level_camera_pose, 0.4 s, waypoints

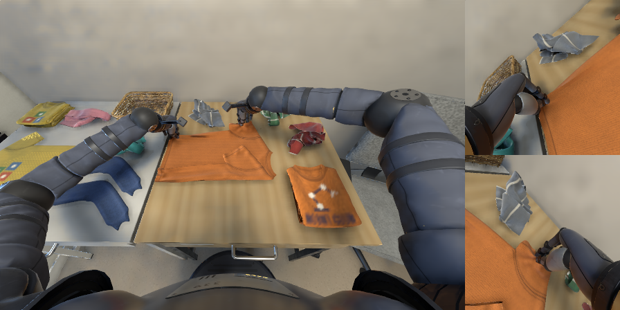R 40 472 553, -1 100 7, -26 -7 96, 0, tips 16 41 124, 22 49 125, 8 51 126, -12 47 121, -27 49 109. L -244 499 492, 0 100 7, 0 7 -100, 0, tips 13 -49 122, 22 -46 124, 1 -53 126, -13 -47 122, -27 -49 109. Base. Head 0 52. Camera 1327, 0 79 62, 100 0 0
R510618388499600507474493596000t500500500i500500500m500500500r500500500l500500500 L439625373500600507500507400000t500500500i500500500m500500500r500500500l500500500 B500500500 E500500

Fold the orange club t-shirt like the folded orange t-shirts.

R510611380499599512484488598000t504538479i496478489m496487493 L439621370500599513500513401000t507470482i497519489m504514493r500499500l499500500 E499500
